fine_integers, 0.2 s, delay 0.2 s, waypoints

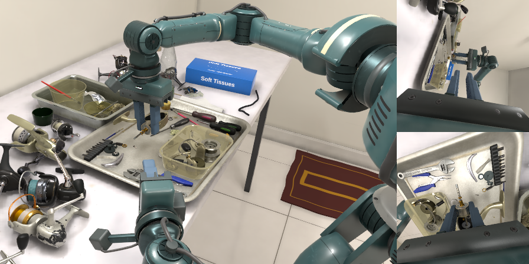R 386 -437 79, -8 4 -100, 63 -77 -8, 28. L 451 -218 121, -18 -98 0, 0 0 100, 16. Camera 620 299 530, -38 -77 -51, -92 39 10
38612,-43744,7913,-28976,-10308,994,2806,45112,-21784,12058,15687,-1454,-1443,1641

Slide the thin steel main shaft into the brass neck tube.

38263,-44563,3381,-29232,-9396,1088,41,45100,-21697,12008,15766,-1361,-1363,1641
